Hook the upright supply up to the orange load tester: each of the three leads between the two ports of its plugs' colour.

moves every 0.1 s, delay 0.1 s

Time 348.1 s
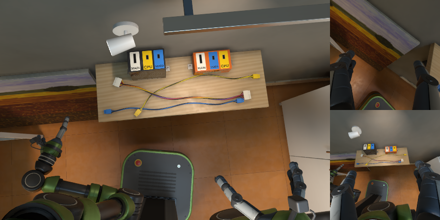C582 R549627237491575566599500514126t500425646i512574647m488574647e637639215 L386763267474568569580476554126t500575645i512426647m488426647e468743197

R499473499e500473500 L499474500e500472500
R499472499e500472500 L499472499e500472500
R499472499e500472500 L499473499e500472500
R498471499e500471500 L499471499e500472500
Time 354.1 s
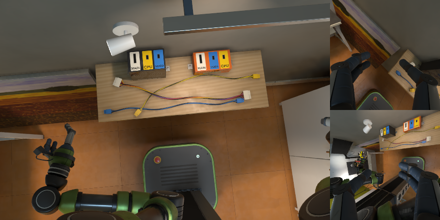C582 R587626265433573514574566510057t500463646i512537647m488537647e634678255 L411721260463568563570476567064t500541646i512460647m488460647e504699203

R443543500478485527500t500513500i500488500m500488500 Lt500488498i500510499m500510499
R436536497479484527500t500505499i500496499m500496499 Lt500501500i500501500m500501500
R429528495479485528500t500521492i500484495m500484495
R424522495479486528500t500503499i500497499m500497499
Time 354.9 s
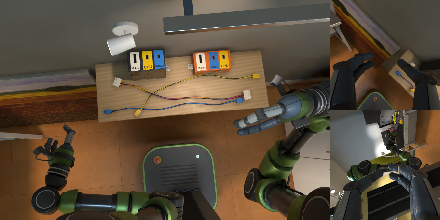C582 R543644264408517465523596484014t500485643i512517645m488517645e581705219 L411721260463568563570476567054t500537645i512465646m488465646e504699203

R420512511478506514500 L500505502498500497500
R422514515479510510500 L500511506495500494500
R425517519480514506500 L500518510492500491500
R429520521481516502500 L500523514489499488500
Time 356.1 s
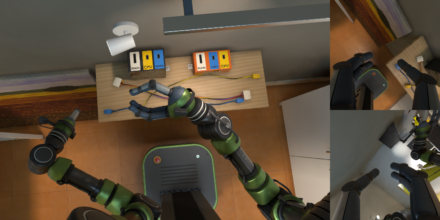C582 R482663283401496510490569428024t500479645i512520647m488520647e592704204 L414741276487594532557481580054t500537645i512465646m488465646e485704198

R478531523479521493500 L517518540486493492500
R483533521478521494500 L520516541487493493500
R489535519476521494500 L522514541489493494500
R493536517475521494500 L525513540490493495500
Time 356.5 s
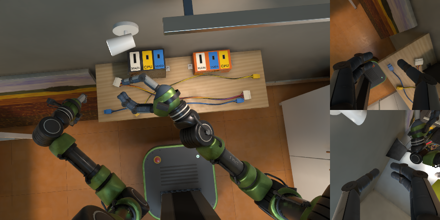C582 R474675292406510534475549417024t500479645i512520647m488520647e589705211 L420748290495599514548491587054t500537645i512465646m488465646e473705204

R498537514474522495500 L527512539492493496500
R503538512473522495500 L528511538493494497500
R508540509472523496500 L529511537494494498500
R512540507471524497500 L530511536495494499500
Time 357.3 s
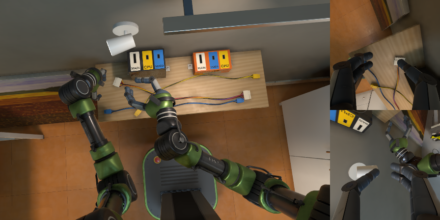C582 R480701298433545559434500425024t500479645i512520647m488520647e579705217 L438757313499600499536501593054t500537645i512465646m488465646e466705218

R526534492472526499500 L527516523
R526530490474526499500 L523518518499498500500
R525525489478523499500 L518518513
R521519490483520499500 L513517508500499500500
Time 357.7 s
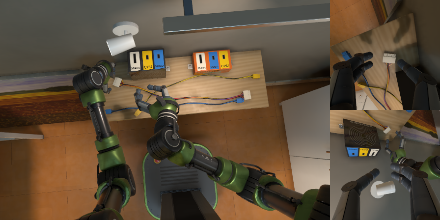C582 R488712296450563560416482449024t500479645i512520647m488520647e574705220 L446762320499600497534503594054t500537645i512465646m488465646e466704222

R515512493489513499500 L508512504
R508506496494508500500
R504502498497503500500
L501500500
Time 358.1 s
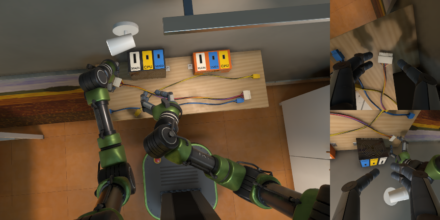C582 R492715295457569559411478461024t500479645i512520647m488520647e572705221 L447765321499600498533503594054t500537645i512465646m488465646e466704223

hold
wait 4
R501499498 L501499498
hold
R502499498 L502498498
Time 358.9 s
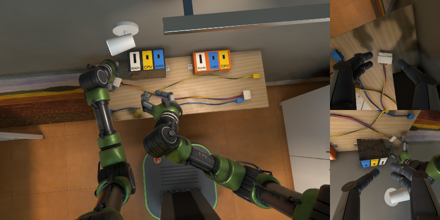C582 R492715294458569559410478461024t500479645i512520647m488520647e572705221 L447766322499600498533502594054t500537645i512465646m488465646e466704223

hold
L501499499
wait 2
L505503499
L508508498
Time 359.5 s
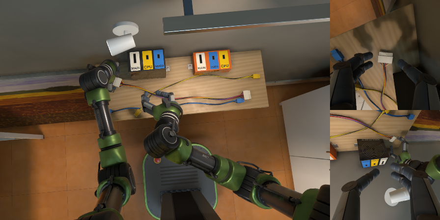C582 R492715294458569559410478461024t500479645i512520647m488520647e572705220 L448765321499600498533502594054t500537645i512465646m488465646e466704223

L508515497
L505519498
L503518498
L501514499t500496500i500504500m500504500
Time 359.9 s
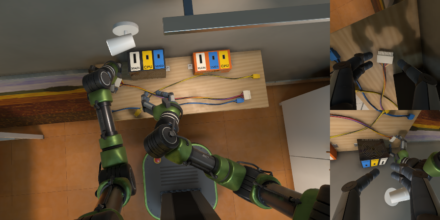C582 R492715294458569559410478461024t500479645i512520647m488520647e572705220 L450770321499600498533503594054t500537645i512465646m488465646e466704223

L501509499t500488500i500511500m500511500
L501505499t500494499i500505499m500505499
Lt500499500i500502500m500502500
Lt500496500i500504500m500504500
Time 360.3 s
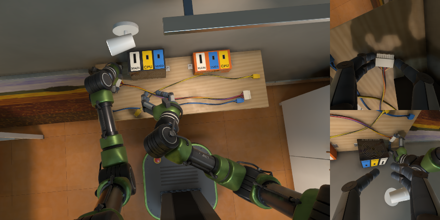C582 R492715294458569559410478461024t500479645i512520647m488520647e572705220 L450773321499600498533502594040t500529645i512472646m488472646e466704223

Lt500497501
hold
Lt500494499i500504499m500504499
Lt500483495i500512497m500512497
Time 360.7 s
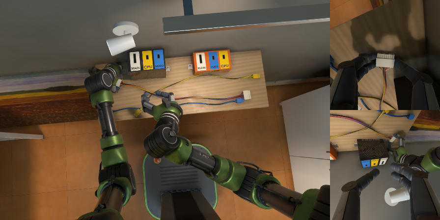C582 R492715294458569559410478461024t500479645i512520647m488520647e572705220 L450773321499600498533502594038t500529645i512474647m488473647e466704223

R500499499 L501500497t500474489i500519493m500520493
R499500498500501500500 L502493490499499499500t500474489i500520493m500521493
R498500496500501501500 L504484482499498497500t500474490i500521493m500523493
R498501495 L508473475500496492500t500481494i500517495m500519495
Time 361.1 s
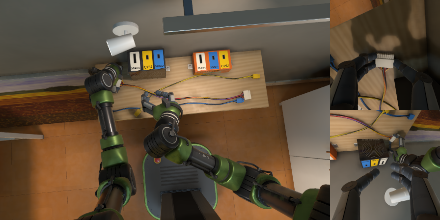C582 R492715294458569559410478462024t500479645i512520647m488520647e572705221 L450772320500600498533502595034t500525644i512475646m488474646e467704221

R498501495501501501500 L512467472501493486500t500483495i500515496m500517495
R498501495501502501500 L516466473501491481500
R497501495 L517467476502491479500t500480493i500517495m500519494
R496502495500502501500 L518469481502491478500t500477492i500519494m500521493
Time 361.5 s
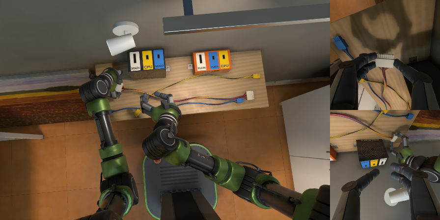C582 R491715293458568560410477463024t500479645i512520647m488520647e572705220 L453764312512599499527498596034t500526644i512475646m488474647e468705214

R496502495500502502500 L519471484502492477500t500475490i500521493m500523492
R496502495 L520474487502492476500
R496502495501502501500 L520476489502493476500
R497501495501502501500 L521478491503494476500
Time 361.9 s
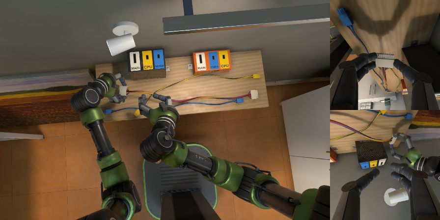C582 R490716292458568561410476465024t500479645i512520647m488520647e571705220 L459755307536593503516490598034t500526644i512475646m488474647e470705208

R497501495 L521480492503494476500
R497501495501501501500 L520481494504494476500
R497502495500501501500 L519481495504494476500
R497502496500501501500 L516481496505494476500
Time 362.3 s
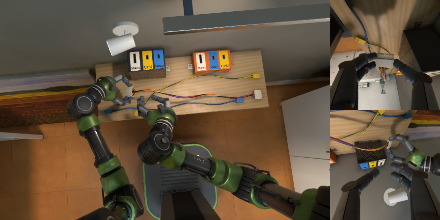C582 R488717291459567562409475466024t500479645i512520647m488520647e571705220 L467748305559581510506484599034t500526644i512475646m488474647e471705205

R497501496500501501500 L515480497505494476500
R497501496501501501500 L512480498505494476500
R498501496501501501500 L510481498505494476500
R498501496501501501500 L507481498505493477500
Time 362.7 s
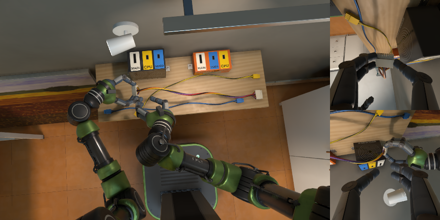C582 R487717290459566563409474467024t500479645i512520647m488520647e570705220 L472742304576562518494479598034t500526644i512475646m488474647e473705202

R499500497500501501500 L505481499505493477500
R500500497500501501500 L503483499505493480500
R500500498 L501486499504494483500
L501490499503496488500
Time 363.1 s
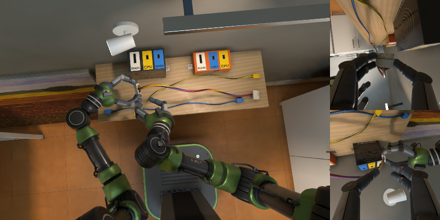C582 R486718289459565563409474468024t500479645i512520647m488520647e570705220 L474735304588538528480477595034t500526644i512475646m488474647e475705200

hold
hold
hold
hold
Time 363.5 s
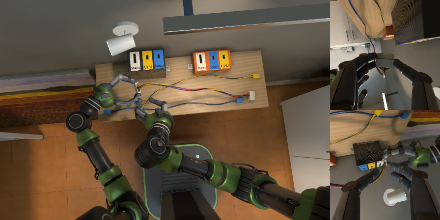C582 R486718289459565564409473468024t500479645i512520647m488520647e570705220 L474733304590530531476477594034t500526644i512475646m488474647e475705200

hold
hold
hold
hold
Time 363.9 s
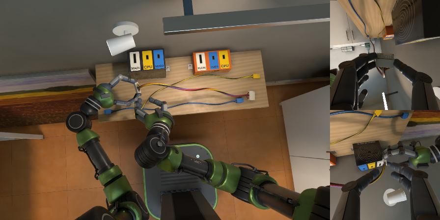C582 R486718289459565564409473468024t500479645i512520647m488520647e570705220 L474733304590530531476477594034t500526644i512475646m488474647e475705200

R497504507499499501500
R494509516499498502500
R489515526498497503500
R486520531498497504500
